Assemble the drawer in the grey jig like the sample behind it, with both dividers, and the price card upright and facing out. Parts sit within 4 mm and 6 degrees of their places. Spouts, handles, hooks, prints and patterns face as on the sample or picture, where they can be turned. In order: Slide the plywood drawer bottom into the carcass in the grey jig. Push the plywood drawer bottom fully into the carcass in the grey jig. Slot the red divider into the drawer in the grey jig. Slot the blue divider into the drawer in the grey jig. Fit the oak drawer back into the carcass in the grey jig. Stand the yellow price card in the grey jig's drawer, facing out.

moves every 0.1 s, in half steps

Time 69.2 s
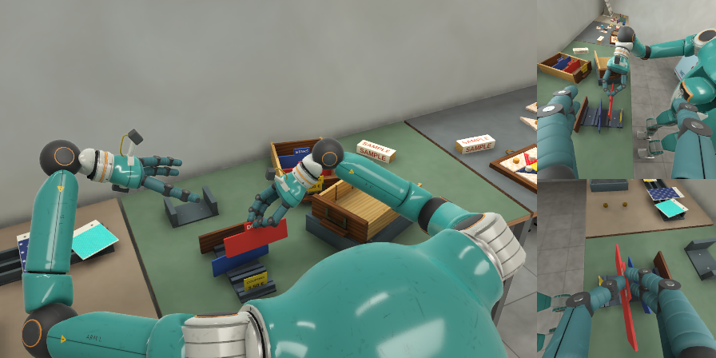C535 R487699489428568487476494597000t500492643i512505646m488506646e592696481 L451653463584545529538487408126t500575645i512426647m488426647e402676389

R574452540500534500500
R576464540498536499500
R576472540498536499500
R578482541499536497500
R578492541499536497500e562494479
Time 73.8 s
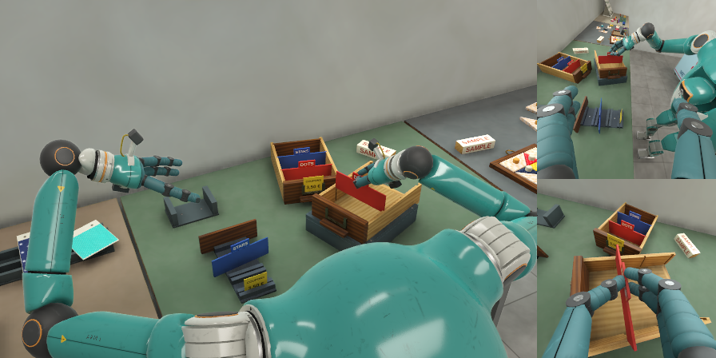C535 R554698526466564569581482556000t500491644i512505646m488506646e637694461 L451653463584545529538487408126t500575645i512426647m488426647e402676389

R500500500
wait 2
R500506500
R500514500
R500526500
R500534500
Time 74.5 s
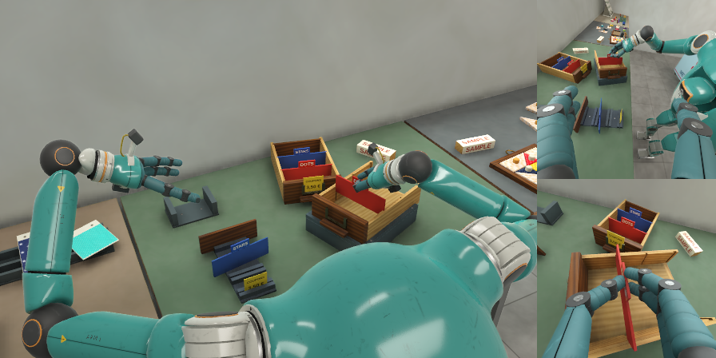C535 R554702526466564569581482556000t500491644i512505646m488506646e637695460 L451653463584545529538487408126t500575645i512426647m488426647e402676389

R500538500
R500536500
R500528500
R500520500
R500512500
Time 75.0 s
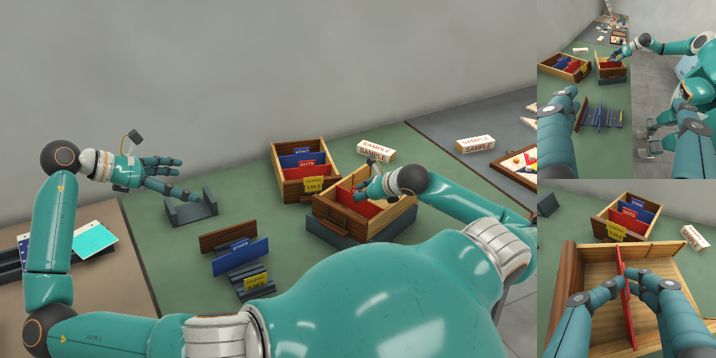C535 R554710526466564569581482556000t500491644i512505646m488506646e638699457 L451653463584545529538487408126t500575645i512426647m488426647e402676389

R500508500
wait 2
Rt500508497i500491496m500493497
Rt500499500i500499500m500499500
Rt500499500i500501500m500501500
Rt500497500i500502500m500503500
Rt500497500i500504500m500504500
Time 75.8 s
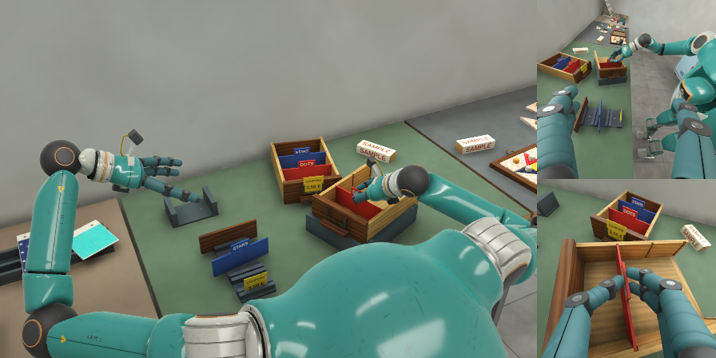C535 R554710526466563569581482556002t500489644i512507647m488508646e638699456 L451653463584545529538487408126t500575645i512426647m488426647e402676389

Rt500491501i500511500m500509500
Rt500486501i500516500m500514500
Rt500491501i500512500
Rt500495500
hold
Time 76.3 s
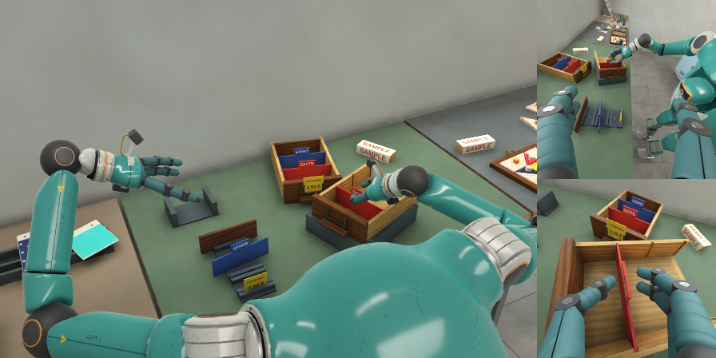C535 R554711526466564569581482556029t500476645i512522647m488522646e638699456 L451653463584545529538487408126t500575645i512426647m488426647e402676389

hold
hold
R500496500
R498486499
R493476497500498500500
R485468493500492500500
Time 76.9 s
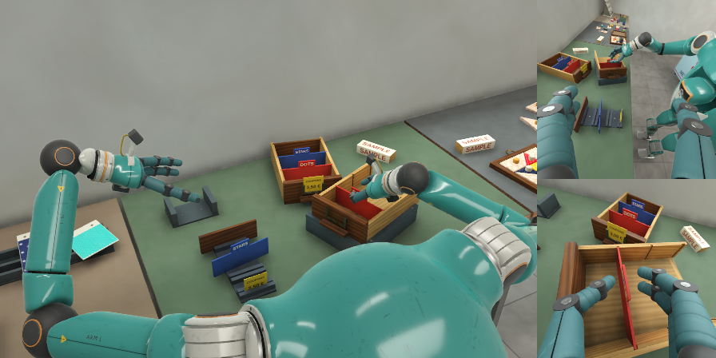C535 R554709526466564569581482556030t500476645i512523647m488523646e637698458 L451653463584545529538487408126t500575645i512426647m488426647e402676389

R472468490498484499500
R457474483496476498500e486488522
R446484478496468500500
R439492475496466500500
R434496475496464500500
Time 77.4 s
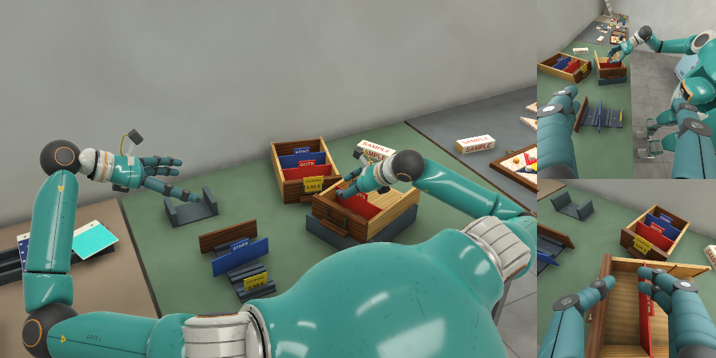C535 R541702520451566557565484574030t500476645i512523647m488523646e634694464 L451653463584545529538487408126t500575645i512426647m488426647e402676389

R433496474497464501500
R434498475497464501500
R433496474496462500500
R434496475496464500500
R434496475496464500500e454502530
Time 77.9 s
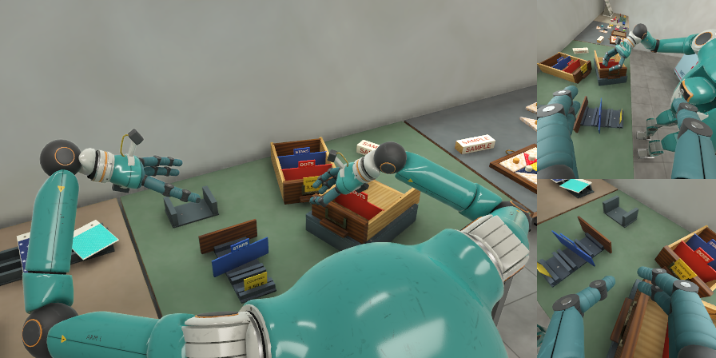C535 R522701513435567535536487592030t500476645i512523647m488523646e625693471 L451653463584545529538487408126t500575645i512426647m488426647e402676389

R434498475496464498500e448504529
R433500474496462498500
R434500477496464500500
R434506477496464500500
R434510477497464501500
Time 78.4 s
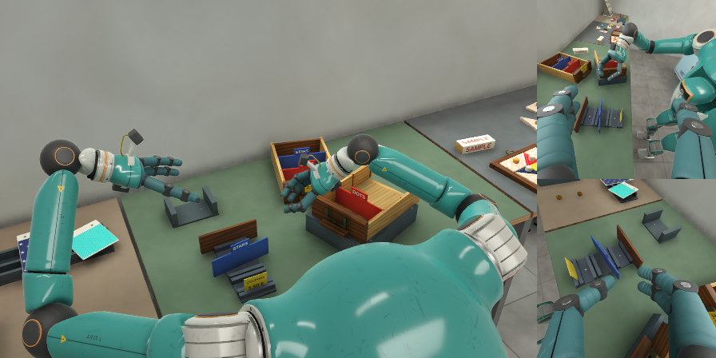C535 R504701506428568508502490600030t500476645i512523647m488523646e610693479 L451653463584545529538487408126t500575645i512426647m488426647e402676389

R432514476496464500500
R433516474496464500500
R433516474498464499500
R434518477498466499500
R435520478496468500500
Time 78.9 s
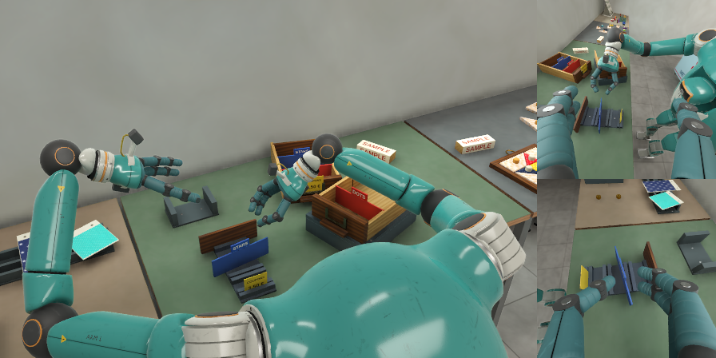C535 R485706499430569481469493595030t500476645i512523647m488523646e590693483 L451653463584545529538487408126t500575645i512426647m488426647e402676389

R445526480496472500500
R458530486498478499500
R474530490500486500500
R486526496500494500500
R496518500500498500500
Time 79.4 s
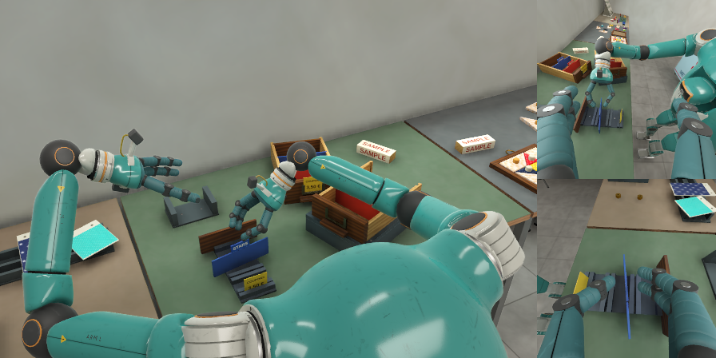C535 R475713495434568468452496588030t500476645i512523647m488523646e578693483 L451653463584545529538487408126t500575645i512426647m488426647e402676389

hold
hold
hold
R500510500t500504500i500495500m500496500
R500524500
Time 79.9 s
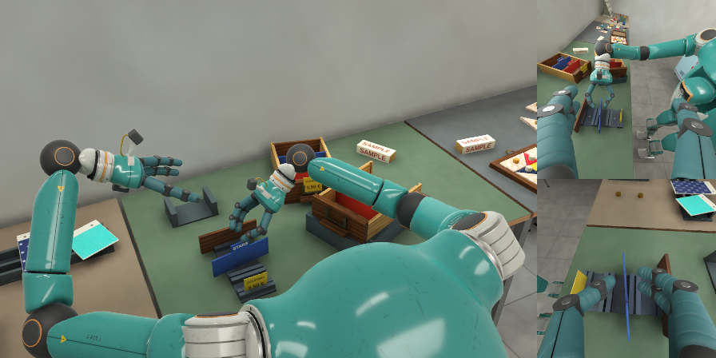C535 R475715495434568468452496588029t500477645i512522647m488522646e578694482 L451653463584545529538487408126t500575645i512426647m488426647e402676389

R500540500500502500500t500504500i500495500m500496500e502526486
R500548500t500504500i500495500m500496500
R500542500501502503500t500504500i500495500m500496500
R500528500t500504500i500495500m500496500
R501516498t500504500i500495500m500496500
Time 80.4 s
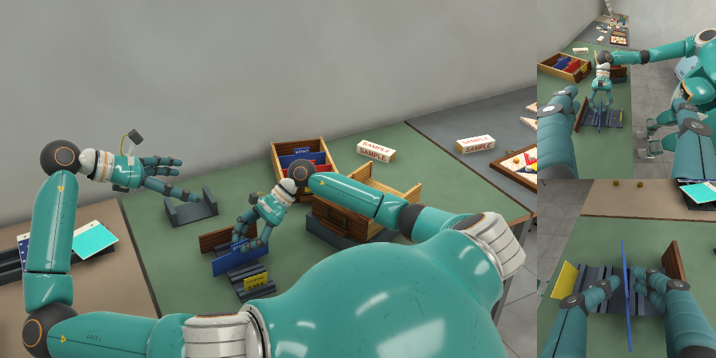C535 R475726495433568469453495588015t500483645i512514647m488516646e579700479 L451653463584545529538487408126t500575645i512426647m488426647e402676389

Rt500504500i500495500m500496500
Rt500504500i500495500m500496500
Rt500504500i500495500m500496500
Rt500504500i500495500m500496500
Rt500504500i500495499m500496500
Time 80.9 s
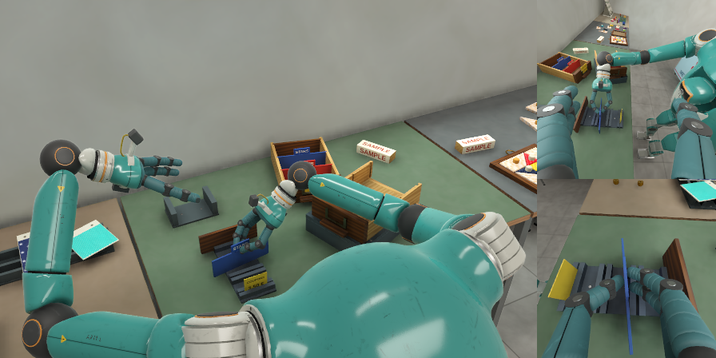C535 R475726495433568469453495588003t500489645i512508647m488510646e579700479 L451653463584545529538487408126t500575645i512426647m488426647e402676389

Rt500499500i500499499m500496500
Rm500496500
Rt500506498i500495498m500497499
Rt500517492i500487494m500490495
Rt500526486i500480490m500483491
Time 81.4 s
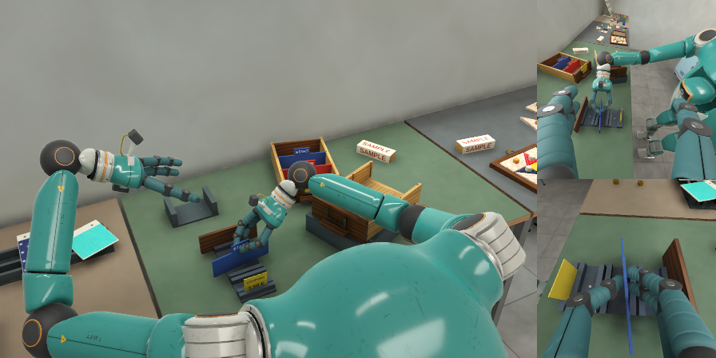C535 R475726495433568469453495588000t500490645i512506646m488507646e579700479 L451653463584545529538487408126t500575645i512426647m488426647e402676389

Rt500528483i500477488m500480489
R500498500
R500488500t500526484
R500474500
R500452500
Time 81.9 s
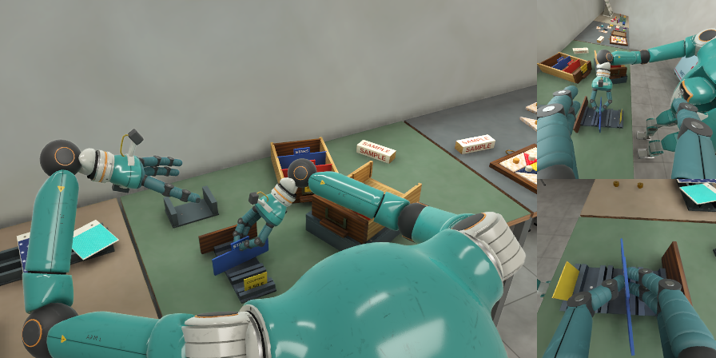C535 R475725495433568469453495588000t500491645i512506646m488506646e579699480 L451653463584545529538487408126t500575645i512426647m488426647e402676389

R502432501
R511420505501504498500
R524418511501510498500
R542426519500516500500
R558436526498524499500
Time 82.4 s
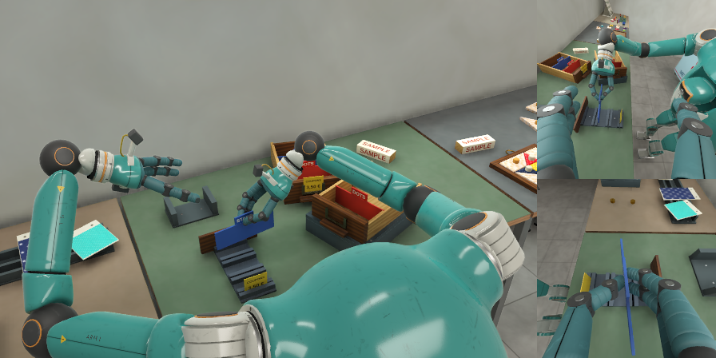C535 R480703497432568474460494591000t500491645i512506646m488506646e584690485 L451653463584545529538487408126t500575645i512426647m488426647e402676389

R573446533498530499500e569488502
R580454536500532500500
R584462537500534500500
R584466537498536499500
R584476537498536499500
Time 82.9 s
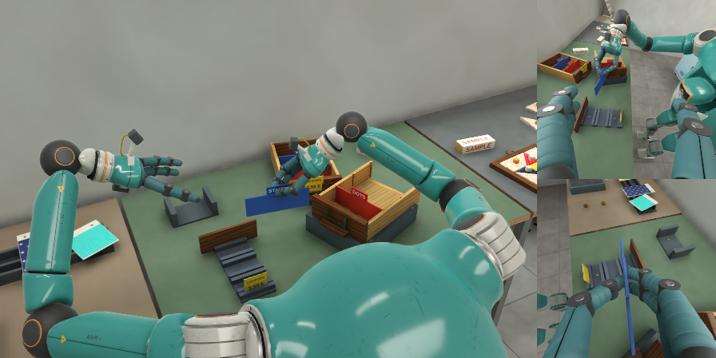C535 R502691507427568496490495599000t500491645i512506646m488506646e605686484 L451653463584545529538487408126t500575645i512426647m488426647e402676389

R586484538500536500500
R586494538500536500500e574496472
R586500538500536500500e569496467
R587502541498536499500e567492467
R587500541498536499500i500477487e563488467
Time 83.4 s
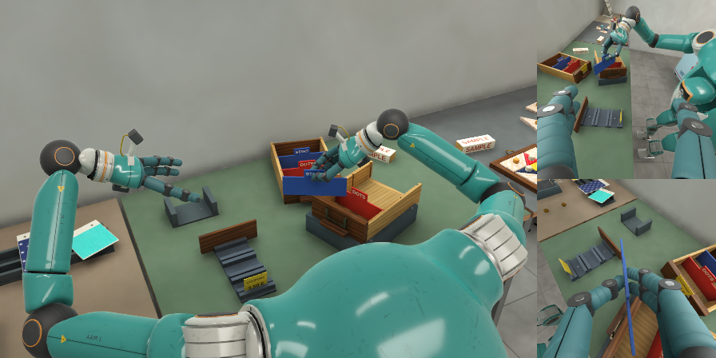C535 R526689518430568521524496597000t500491645i512506646m488506646e625684476 L451653463584545529538487408126t500575645i512426647m488426647e402676389

R585502540501536498500e559488465
R585498540501536498500e555486465
R585500540498536499500e549486465
R585504540498538499500e544488465
R581508538500536500500e540492465
